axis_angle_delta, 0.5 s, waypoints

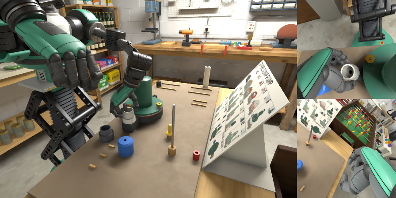R 535 -360 1124, 0 1 -100, 100 7 0, 14, tips 18 26 107, 17 68 108, 7 43 74, -10 41 66, -22 39 60. L 471 -90 920, 13 26 -96, 86 45 24, 49, tips 16 -15 124, 24 -79 125, 6 -79 125, -10 -41 65, -21 -39 59. Base. Camera 793 -582 1254, -38 82 -43, 91 41 -3

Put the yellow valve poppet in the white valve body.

right position: 0.0 0.0 0.0; gripper: 9.0; thumb: -0.1 -3.6 1.7; index: 0.4 3.7 1.7; middle: -0.1 5.4 5.2; ring: 0.0 0.0 0.0; little: 0.0 0.0 0.0
left position: 0.0 0.0 0.0; gripper: 4.9; thumb: 0.0 0.0 0.0; index: -0.1 0.0 0.0; middle: 0.0 0.0 0.0; ring: 0.0 0.0 0.0; little: 0.0 0.0 0.0
base: 0.0 0.1 0.0
